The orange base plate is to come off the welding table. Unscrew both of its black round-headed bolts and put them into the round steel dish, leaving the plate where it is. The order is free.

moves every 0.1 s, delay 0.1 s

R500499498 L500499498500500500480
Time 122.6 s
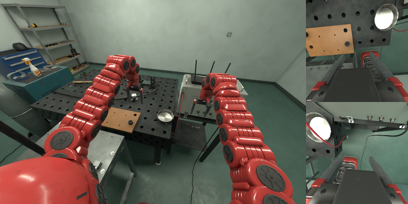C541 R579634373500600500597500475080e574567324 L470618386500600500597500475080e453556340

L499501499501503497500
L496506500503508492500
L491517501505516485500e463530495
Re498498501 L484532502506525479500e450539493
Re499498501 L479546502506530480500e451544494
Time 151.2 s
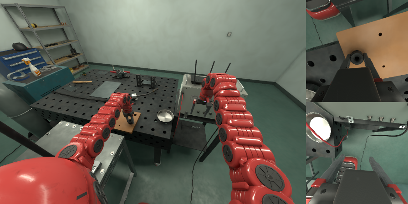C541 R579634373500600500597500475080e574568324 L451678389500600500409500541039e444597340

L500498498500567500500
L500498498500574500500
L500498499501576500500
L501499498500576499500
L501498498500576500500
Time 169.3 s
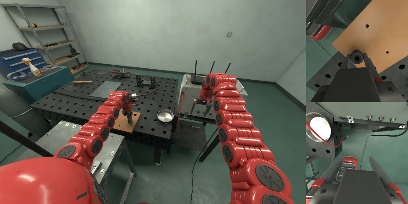C541 R579634373500600500597500475080e574568324 L451674389500600500430500572039e444595340

L501498498500470500500
hold
hold
L501498497500499500500
hold
L500498498
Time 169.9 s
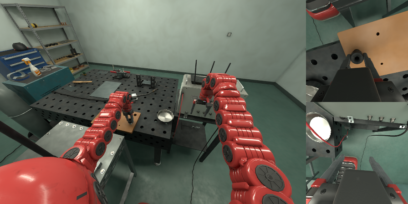C541 R579635373500600500597500475080e574568324 L452674389500600500409500542039e445599339

L500496498
L500492498
L501485498
L501479498
L506473499501501499500e501487503
L515471501502504496500e498479502
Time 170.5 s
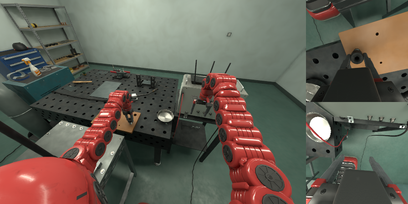C541 R579635373500600500597500475080e574568324 L452671388500600500409500542039e445598339

L531470504504509490500e496479502
L549471507507515481500e492483499
L566473509511520473500e493500495
L578476511515522468500e498519494
L585481511517521466500e505533493
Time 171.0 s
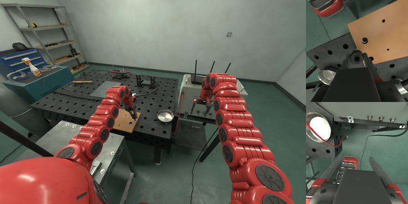C541 R579634373500600500597500475080e574568324 L464661391516598506417511554039e443592338

L588486513520519466500e512542492
L589494512521515467500
L587499514522511468500
L584505513521507470500
L580510512521503472500
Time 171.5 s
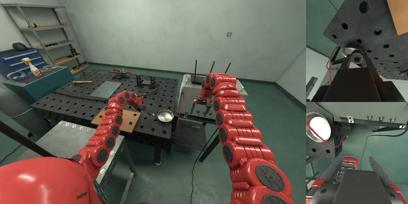C541 R579635373500600500597500475080e574568324 L498656397560578519442526577039e448607334

L570513510518500476500
L556514507515498481500
L538511504510498487500
L521506502506498493500
hold
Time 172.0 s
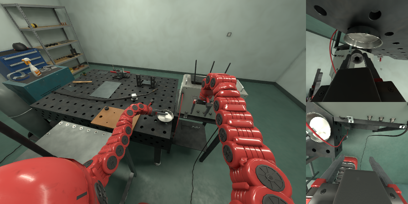C541 R579635373500600500597500475080e574568324 L525662401581550532452524584039e458625330

hold
hold
hold
L501502498
L501507498
L502514499
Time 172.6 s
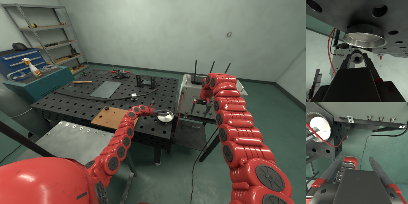C541 R579635373500600500597500475080e574568324 L527663402581547534451523584039e460627329

L502519500
L503522500
L504522499
L502518499
L502513499
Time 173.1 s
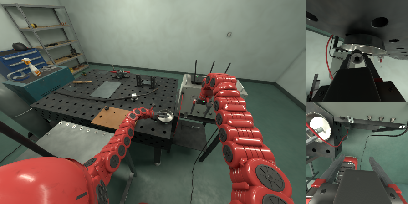C541 R579635373500600500597500475080e574568324 L528671402581547534451523584039e459630331

hold
hold
hold
L499499498
hold
hold
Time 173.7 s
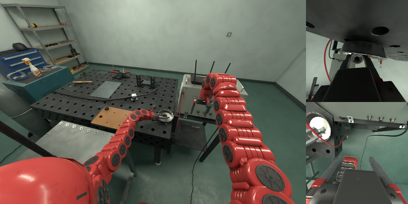C541 R579635373500600500597500475080e574568324 L529675403581547534451523584039e460631332

hold
L500499498500500500513
hold
hold
hold
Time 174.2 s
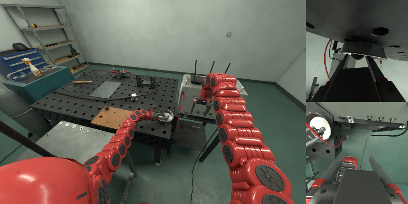C541 R579635373500600500597500475080e574568324 L529675403582546534451523584052e460632332

L500495498
L500488498
L497477498501500500508
L491466499501500501500
L481458501507502504500
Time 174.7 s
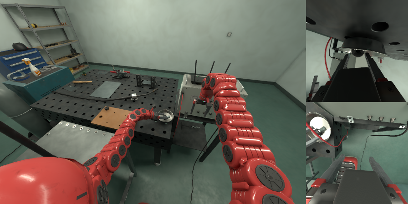C541 R579635373500600500597500475080e574568324 L528671403581547535451523584052e459630331

L466453504517504511500
L452455506525506517500
L441456508530508521500
L434458509531509523500
L430461510532511526500
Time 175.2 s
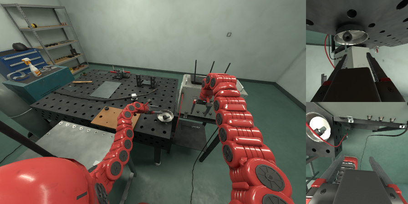C541 R579635373500600500597500475080e574568324 L512654405575551543455491589060e460627326

L427463510531511528500
L426466511531512530500
L424468511530512531500
L423471511530514533500
L421475511529514535500
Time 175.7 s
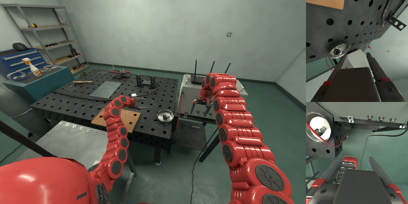C541 R579635373500600500597500475080e574568324 L483640410561556556481442579060e452622327

R500499498 L419478511527514537500
L418482511526514538500
L418485511524514540500
L418490511523515541500
L417494511521515542500
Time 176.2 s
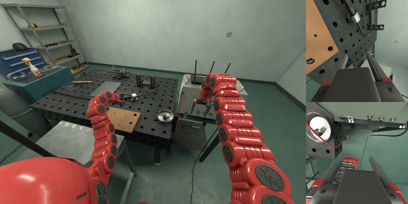C541 R579635373500600500597500475080e574568324 L451633414543560567531420552060e436618328

L416498511519515543500
L416501511517515543500
L416505510515514544500
L417510509513514544500
L419514509511514544500
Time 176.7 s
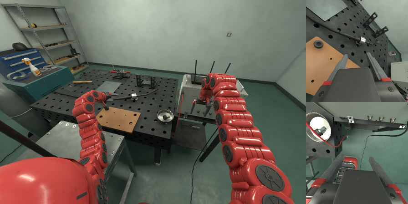C541 R579635373500600500597500475080e574568324 L418634419522562575580444522060e420615327

L421515509509513543500
L430516508507511539500
L443515505505509533500
L462512503503506523500
L478505501502503514500
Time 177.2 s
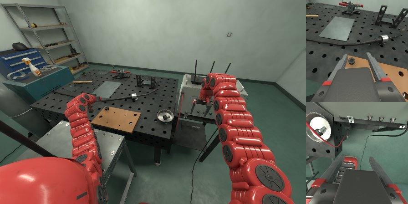C541 R579635373500600500597500475080e574568324 L391640422505561579599488504060e410614326

hold
hold
hold
hold
hold
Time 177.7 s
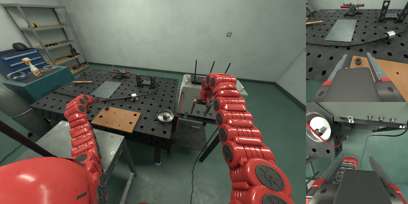C541 R579635373500600500597500475080e574568324 L386642423499560580600500501060e409614326

hold
L501498500
hold
hold
L501497499
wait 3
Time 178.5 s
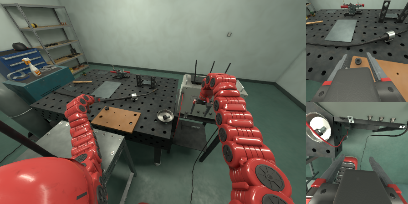C541 R579635373500600500597500475080e574568324 L386642423499560580600500501060e409614326

R501501498 L501500499
R501506498e499504501 L501506499e501507501
R501515498e499512501 L501514499e501515501
R501524498e500522501 L500523499e500524501
R501532498e500530501 L500530499e500530501
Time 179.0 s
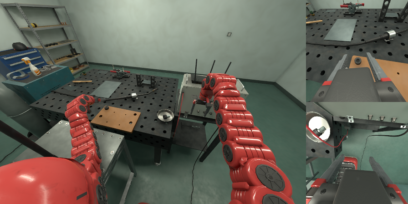C541 R579635373500600500597500475080e574567324 L386642423499560580600500501060e409613326

R500536498e500534501 L501535499e501533501
R500534498e500532501 L500533498e501532500
R501529498e499528501 L500528498e501529501
R501526498e499526501 L501525499e501528501
R501526498e499527502 L501526499e501528502
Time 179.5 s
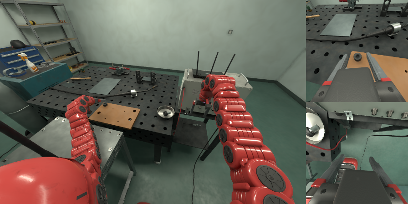C541 R579636373500600500597500475080e575568324 L386644423499560580600500501060e409614326

R501527498e499527502 L500527499e500528501
R501526498e499526502 L500525499e500527502
R501520498e499520502 L500519499e500523502
R500512498e498512502
Re498505502
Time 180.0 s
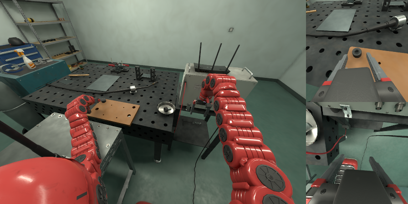C541 R579635373500600500597500475080e575567324 L386642423499560580600500501060e409614326

R500501498e499500501 L500499498e500501501
R500500497
hold
hold
hold
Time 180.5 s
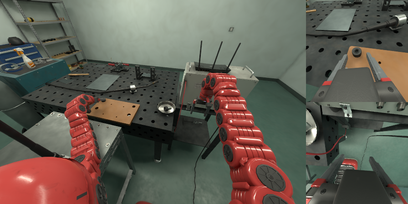C541 R579634373500600500597500475080e574567324 L386641423499560580600500501060e409614326

L500502502500500500492
L500505506
L501511512500499500500
L501514516
L502519518
L501518518
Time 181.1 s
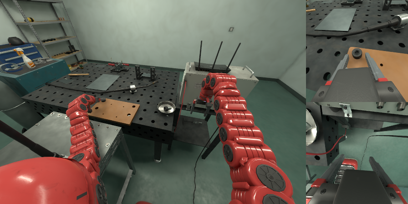C541 R579634373500600500597500475080e574567324 L386644427499560580600499501052e409613328

L502516515500499501500
L501511512
hold
R501499498 L502502502500499500500
hold
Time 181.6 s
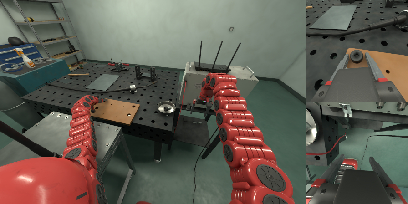C541 R579634373500600500597500475080e574567324 L386651433498560580600500502052e408608333

L501499499500499500478
L501499499
hold
hold
hold
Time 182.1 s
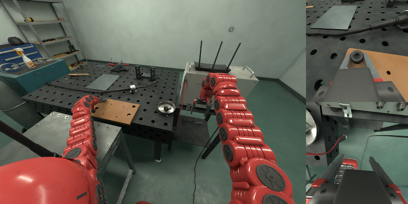C541 R579634373500600500597500475080e574567324 L385651433497560580600500503039e409608333

hold
hold
hold
hold
R500500499
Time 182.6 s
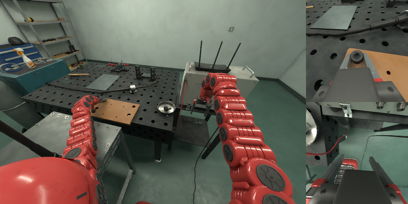C541 R579634373500600500597500475080e574567324 L385651433497560580600500503039e408607333

hold
hold
hold
L502499499500493500500
L502499499500485500500
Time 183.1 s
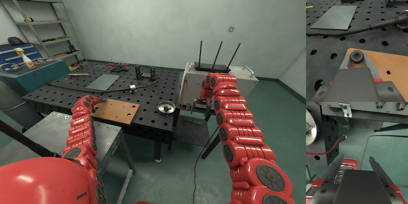C541 R579635373500600500597500475080e575567324 L386651433498560580600500503039e409608332

L500500500500473500500
L500500500500465500500
L499500501500459500500
R501499498 L498500501501458500500
L498500500501463500500
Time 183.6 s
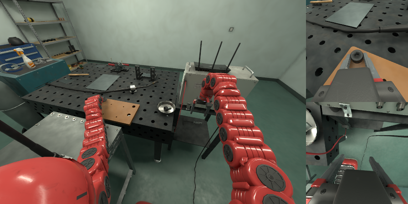C541 R579634374500600500597500475080e574567325 L385651434471561574593500536039e424615337

L499499498500470500500
R498500500 L501499497500482500500
L501498497
L502498497
R500498497
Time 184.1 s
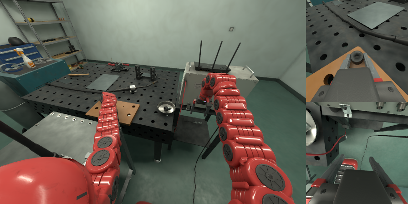C541 R579635373500600500597500475080e574567324 L384651433445560559573500568039e440604346

hold
hold
hold
L503498498499507500510e500488498
L503498498499514500509
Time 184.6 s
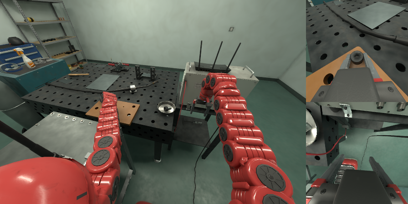C541 R579634373500600500597500475080e574567324 L384651433445560558573500569039e440604347

R501499498 L503498498499517500500e492470496
L503498497499514499500
L502498498500512499500e484476497
L500498497500510499500
L501499499500511499500
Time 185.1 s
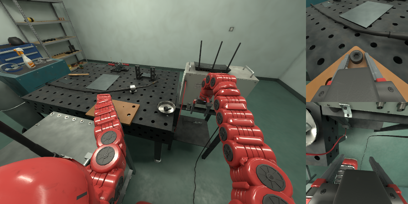C541 R579634373500600500597500475080e574567324 L385651433456560567583500555048e437593345

L501497499500511500500
L502496502500511500500
L500496499500511500500
L500499500500500500500
R500499498
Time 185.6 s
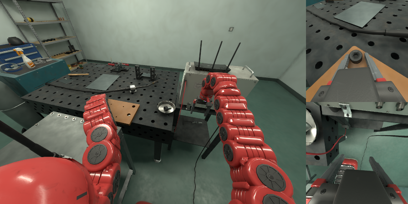C541 R579634373500600500597500475080e574566324 L385651434462560570588500547048e431586345

hold
L500499498
hold
R500499498
Le505510500
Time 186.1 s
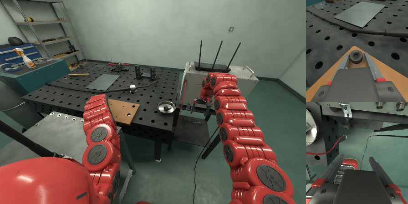C541 R579634373500600500597500475080e574567324 L385651433462560571588500547048e431586345

hold
Re498498503 Le510519499
L499499499e510524498
Le512532497
Le510539495
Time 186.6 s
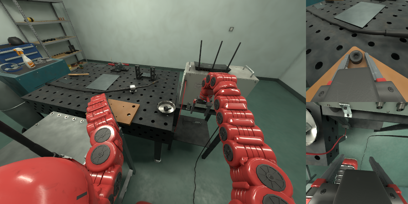C541 R579634373500600500597500475080e574566324 L385651433463560570588499547048e433589345

R501500498 Le506542492
L501498499e501541490
Le495538492
R500499498 Le492531493
L501499498e491526494
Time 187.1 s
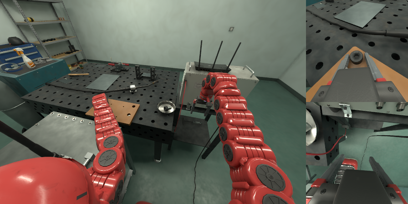C541 R579634373500600500597500475080e574567324 L385651434463561570588500547048e434604341

Le491521496
Le491517496
hold
hold
hold
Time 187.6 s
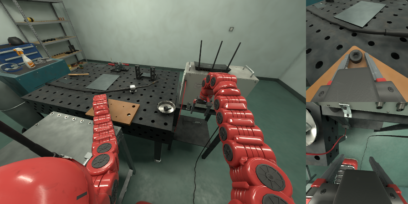C541 R579634373500600500597500475080e574566324 L385651433462560570588500548048e431613339

hold
R500499498
hold
hold
L501498499501504500500
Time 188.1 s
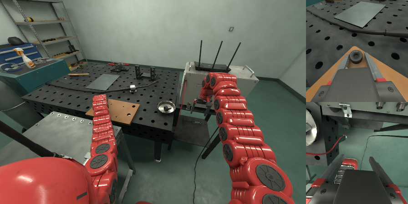C541 R579634373500600500597500475080e574566324 L385651433462560570588500547048e431613339

L501498499501509500500
R500499498 L500498499502516500500
L500499498502522500500
L501498498502526501500
L501498498503527501500
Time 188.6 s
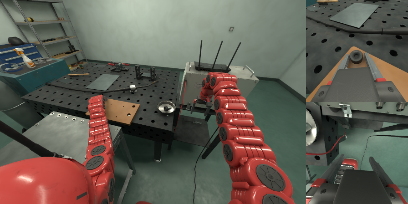C541 R579634373500600500597500475080e574566324 L385651433472559575594499535048e425615336

L501497499503524501500
L501497499503519500482
L501497498501507500500
L500497497500493500500
R501500498 L501498499500479500500
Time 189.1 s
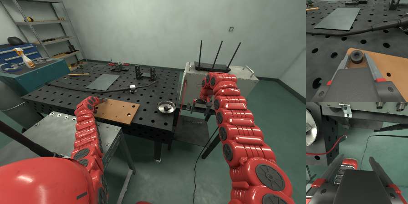C541 R579634373500600500597500475080e574566324 L385651433494557582600500508044e412614332

L500498499500469500500
L500499500501463500500
L498498500501462500500e559485528
L498498499501466501500
L499498498500474501510
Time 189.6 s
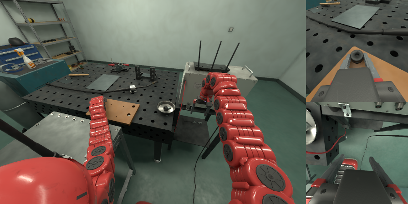C541 R579634374500600500597500475080e574567325 L384651434463557574589500545039e428616339

L500498497500489500509
R499498498 L501498497500505500500
L502498498500521500500
R500497497 L501499499500531500500
R500498497 L502498499500538500500
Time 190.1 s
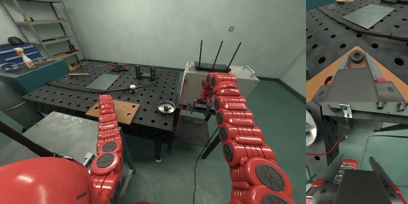C541 R579634373500600500597500475080e574567324 L385651433453557568582500557048e436613340

L503499500500540499500
L502497500501536499500
L501497500502529500482
R500500499 L501497499502513500500
L501497498501497500500
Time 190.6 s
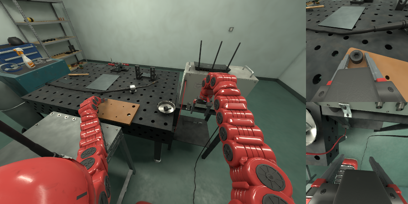C541 R579634373500600500597500475080e574566324 L385651433489557581599500514047e415615333

L501498498500480500500
L500498498500469500500
L499498498500463500500
L498497498501462500500
L498497497500466500500e556470530
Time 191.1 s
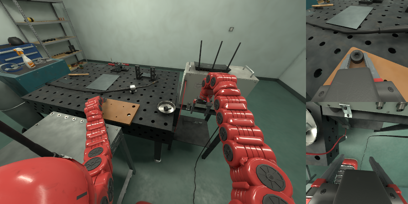C541 R579634374500600500597500475080e574567325 L384651434471557577594500535039e425617336

L500497496500474500510e545466526
R498499499 L501497497500490500508e525467515
R498498499 L502497497500505500500
R499498497 L503497497500516500500e492462498
L502498496499520499500e482470495
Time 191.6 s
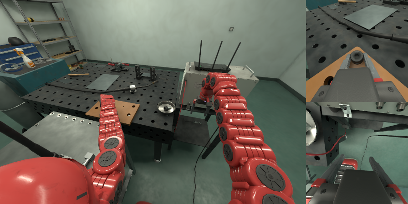C541 R579634373500600500597500475080e574567324 L384651434450556566580500561039e440605344

L502497495500521500500e479494486
R500499498 L502497497500524500500e471520482
L502497500500530500500
L503499500500533500500e443530481
L506501499500532499500
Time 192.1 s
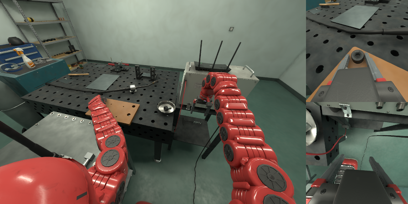C541 R579634373500600500597500475080e574566324 L384650433471557577594501535048e431602339

L505499498501525499500
L503498497501516499500
hold
L501497498
R501499498
